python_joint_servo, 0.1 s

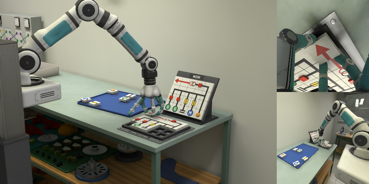R joints 28 46 92 -7 41 66, 571 -292 902, -2 -8 -100, 1 -100 8, 49, tips 0 -33 147, 112 -37 129, 17 27 146, -18 27 146, -117 -38 125. Torso joints 744. Base. Camera -882 -1652 1574, 68 68 -27, 70 -71 -1
arm.servo_j([0.489, 0.805, 1.602, -0.115, 0.717, 1.159])
arm.gripper.move(0.049)
arm.move_thumb(0.000, -0.033, 0.147)
arm.move_index(0.112, -0.037, 0.129)
arm.move_middle(0.017, 0.027, 0.146)
arm.move_ring(-0.018, 0.027, 0.146)
arm.move_little(-0.117, -0.038, 0.125)
torso.move(0.744)
base.move(0.000, 0.000, 0.000)

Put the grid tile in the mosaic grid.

arm.servo_j([0.488, 0.807, 1.601, -0.114, 0.716, 1.160])
arm.move_thumb(0.000, -0.034, 0.147)
arm.move_middle(0.018, 0.027, 0.146)
arm.move_ring(-0.018, 0.026, 0.146)
